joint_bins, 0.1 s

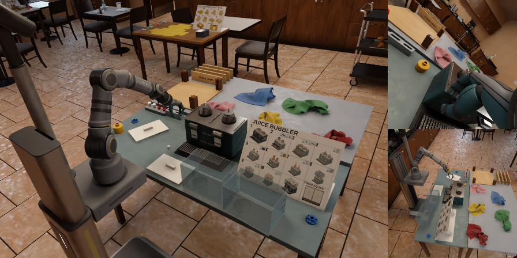R joints -30 24 -24 107 -24 17 45, 559 41 209, 3 -3 -100, 97 -25 3, 24, tips 12 21 104, 18 57 105, 3 57 105. Torso joints 574. Base. Camera -411 -896 1005, 63 54 -55, 61 -79 -7

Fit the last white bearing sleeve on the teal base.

114 137 117 135 126 115 140 76 128 128 128 128 128 128 128 128 128 128 128 128 128
